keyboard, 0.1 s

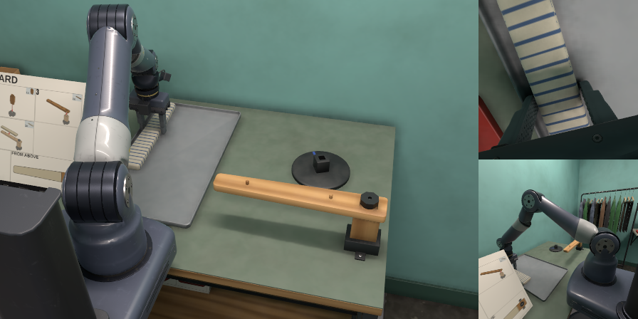R -282 989 1332, 0 100 0, 96 0 -27, 56. Base. Camera 1008, -1 64 77, 100 2 0

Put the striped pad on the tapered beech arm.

> w1 x40
